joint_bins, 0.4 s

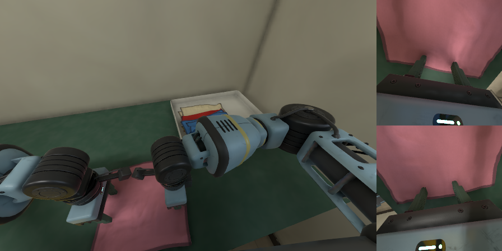R joints 113 11 -92 116 80 -90 10, 351 18 14, 0 1 -100, 100 9 1, 61. L joints 107 57 -87 141 79 -90 0, 336 213 15, -2 0 -100, -99 -11 2, 62. Torso joints 345. Base. Head -5 45. Camera 216 -7 448, 70 -6 -71, -9 -100 0

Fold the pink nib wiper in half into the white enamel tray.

127 128 127 127 126 129 127 142 125 127 126 125 124 130 126 143 128 128 128 128 128 128
